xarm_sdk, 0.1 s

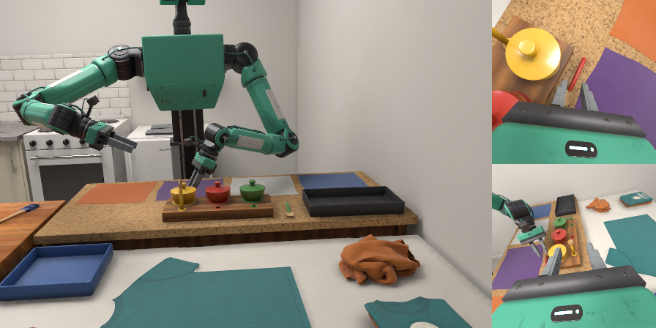R 627 -182 247, 9 90 -43, 100 -10 1, 50. L 461 -8 54, 12 -49 -86, -98 -22 -1, 27. Base. Camera 1919 -21 503, -96 14 -25, 15 99 -3
right.set_servo_cartesian([626.5, -181.7, 247.4, 179.1, -64.7, 85.3])
right.set_gripper_position(384)
left.set_servo_cartesian([461.3, -8.0, 53.5, -179.4, -30.2, -77.7])
left.set_gripper_position(212)
base.move(0.0, 0.0, 0.0)

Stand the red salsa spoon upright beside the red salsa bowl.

right.set_servo_cartesian([626.1, -182.0, 247.7, 179.1, -64.7, 85.3])
left.set_servo_cartesian([462.6, -10.1, 43.7, -179.3, -30.2, -77.8])
